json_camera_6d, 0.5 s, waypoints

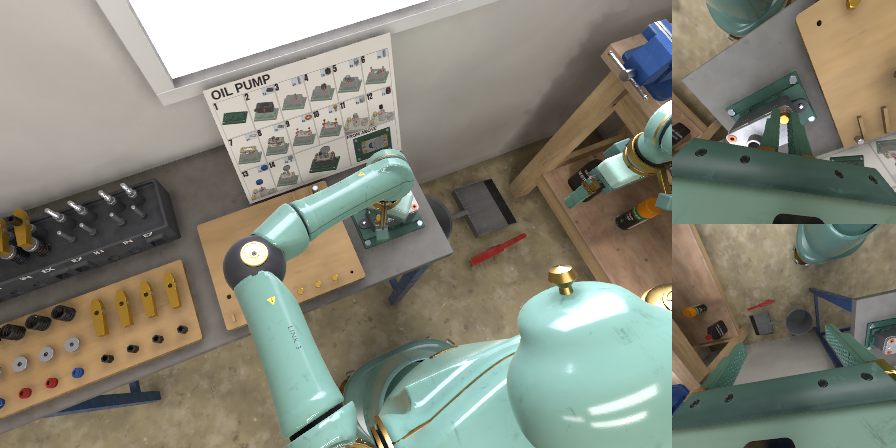R 505 -64 788, 0 35 94, -93 36 -13, 110. L 97 -14 926, 1 35 94, -94 -31 12, 12. Base. Camera 953, 0 -35 -94
{"right": {"position": [0.505, -0.064, 0.788], "rotation": [0.379, 0.866, -0.326, -0.925, 0.357, -0.130], "gripper": 0.110}, "left": {"position": [0.097, -0.014, 0.926], "rotation": [-0.330, 0.885, -0.329, -0.944, -0.307, 0.122], "gripper": 0.012}, "base": [0.000, 0.000, 0.000]}

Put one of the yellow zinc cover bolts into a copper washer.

{"right": {"position": [0.505, -0.064, 0.788], "rotation": [0.379, 0.866, -0.326, -0.925, 0.357, -0.130], "gripper": 0.110}, "left": {"position": [0.098, -0.015, 0.926], "rotation": [-0.986, 0.156, -0.055, -0.165, -0.923, 0.349], "gripper": 0.007}, "base": [0.000, 0.000, 0.000]}
